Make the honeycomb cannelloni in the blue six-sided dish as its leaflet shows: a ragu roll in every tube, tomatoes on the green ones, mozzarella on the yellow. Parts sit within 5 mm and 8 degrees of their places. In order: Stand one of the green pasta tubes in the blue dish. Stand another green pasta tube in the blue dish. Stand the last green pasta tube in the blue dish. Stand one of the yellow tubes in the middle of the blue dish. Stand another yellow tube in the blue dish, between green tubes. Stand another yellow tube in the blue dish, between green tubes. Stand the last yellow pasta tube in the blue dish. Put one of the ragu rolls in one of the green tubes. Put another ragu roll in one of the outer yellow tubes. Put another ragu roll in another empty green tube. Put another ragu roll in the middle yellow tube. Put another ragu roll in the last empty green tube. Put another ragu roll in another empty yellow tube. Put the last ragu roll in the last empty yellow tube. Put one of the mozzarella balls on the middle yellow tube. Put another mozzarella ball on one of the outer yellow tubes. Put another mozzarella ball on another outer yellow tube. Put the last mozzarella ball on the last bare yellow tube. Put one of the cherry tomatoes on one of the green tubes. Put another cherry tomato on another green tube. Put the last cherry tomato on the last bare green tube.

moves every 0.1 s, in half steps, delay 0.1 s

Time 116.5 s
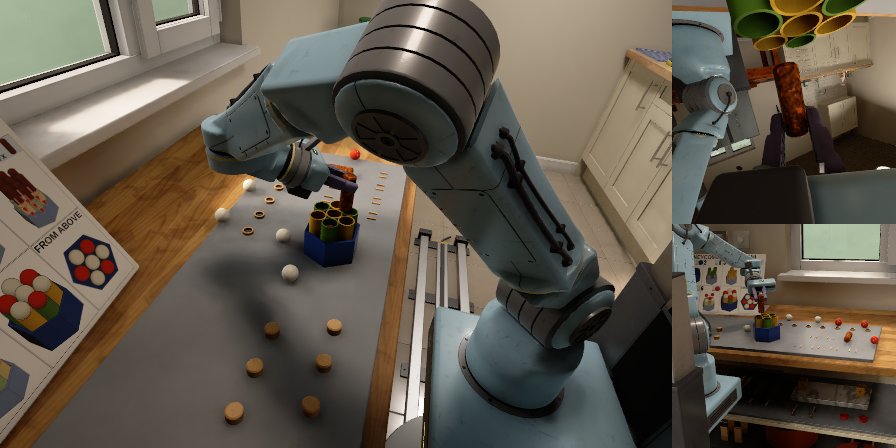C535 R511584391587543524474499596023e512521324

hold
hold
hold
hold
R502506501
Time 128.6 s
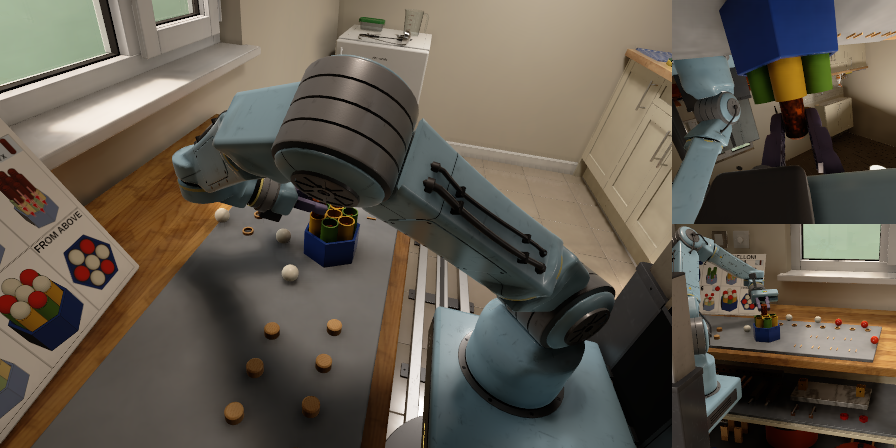C535 R499596393587542524473500596022e500533328

R500510500
R500504500e498506495
hold
hold
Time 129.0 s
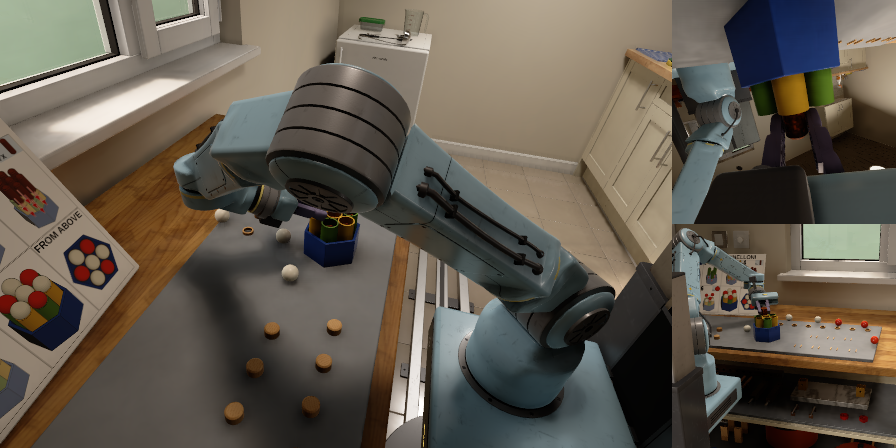C535 R499598393587542524473500596022e499535327

hold
hold
R500500500499500502508
hold
hold
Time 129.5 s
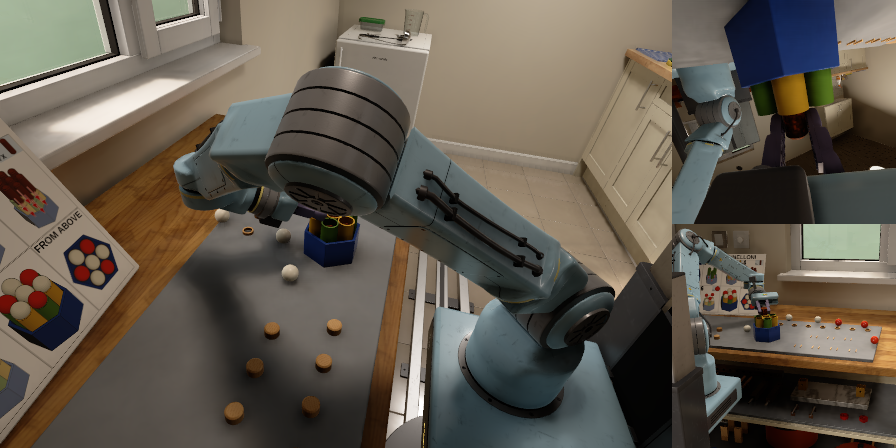C535 R499598393587543524473500596025e499534327

hold
R500496500
R499472497499500508500
R499446497494500519500
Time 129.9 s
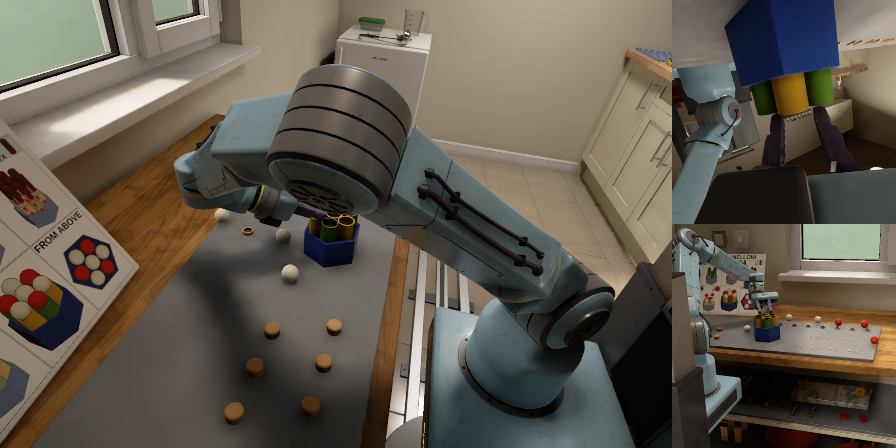C535 R499597393587543524473500596030e501532327

R499428497492500529500
R494426500491500533500
R488448502490500535500e559444515
R481480505489500537514
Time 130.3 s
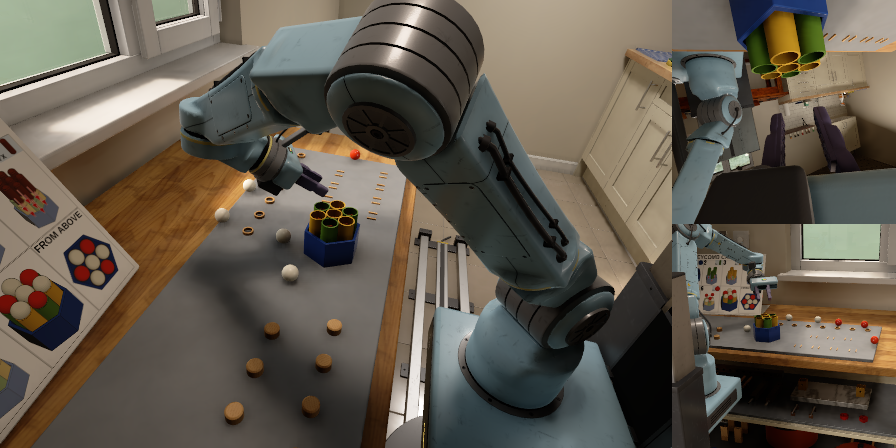C535 R498582393574563521473499596030e515517331

R474512506489500537500
R472536510489500537500
R468558510491500537500
R463570511490500539500
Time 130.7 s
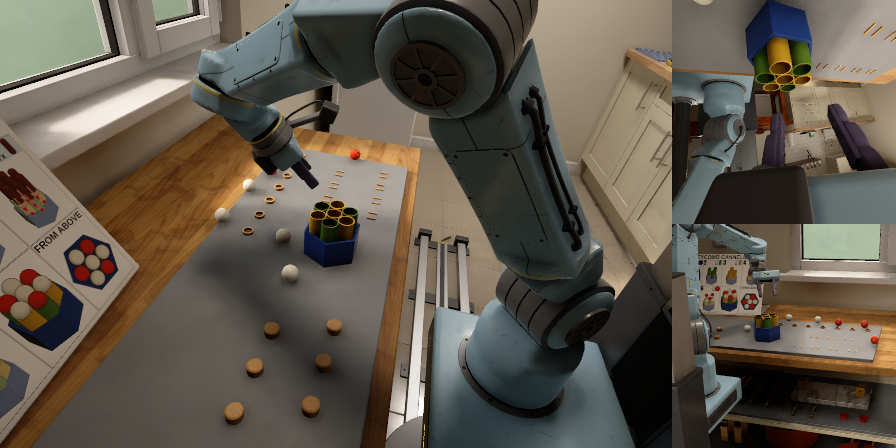C535 R492586394554583515473500596044e519513335

R463574511491500537500e490504520
R463576511489500537500e487506521
R469566507490500535500e495502524
R478554506492500531500e501496524
